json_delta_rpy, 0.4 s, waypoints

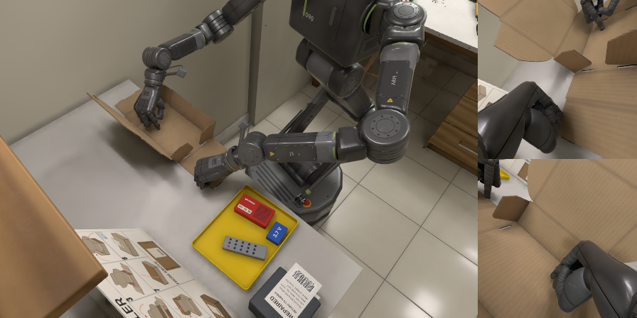R 604 -135 845, 2 21 -98, 85 50 12, 0, tips 21 44 80, 17 49 125, 6 43 74, -10 40 66, -22 39 60. L 575 145 845, 12 -8 -99, -83 55 -14, 0, tips 21 -44 81, 16 -55 127, 6 -43 74, -10 -40 66, -22 -39 60. Base. Camera 786 615 1664, -33 -48 -81, -83 56 1

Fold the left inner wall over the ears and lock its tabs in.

{"right": {"position": {"x": -3.3, "y": -0.7, "z": -12.5}, "rotation": {"roll": -0.5, "pitch": 1.1, "yaw": 0.0}, "thumb": {"thumb_x": 0.0, "thumb_y": 0.1, "thumb_z": 0.1}, "index": {"index_x": -1.9, "index_y": 9.8, "index_z": 1.8}, "middle": {"middle_x": 0.4, "middle_y": 0.6, "middle_z": -0.1}, "ring": {"ring_x": 0.0, "ring_y": 0.0, "ring_z": -0.1}, "little": {"little_x": 0.3, "little_y": 0.2, "little_z": 0.2}}, "left": {"position": {"x": -8.1, "y": -1.2, "z": 11.8}, "rotation": {"roll": 0.1, "pitch": 0.1, "yaw": 2.4}, "thumb": {"thumb_x": 0.3, "thumb_y": 0.1, "thumb_z": 0.0}, "index": {"index_x": 1.0, "index_y": 8.2, "index_z": -2.4}, "middle": {"middle_x": 0.0, "middle_y": 0.0, "middle_z": -0.1}, "ring": {"ring_x": -0.2, "ring_y": -0.2, "ring_z": -0.4}, "little": {"little_x": 0.2, "little_y": 0.0, "little_z": 0.4}}, "base": {"forward": 0.1, "left": -0.2, "turn_left": 0.0}}
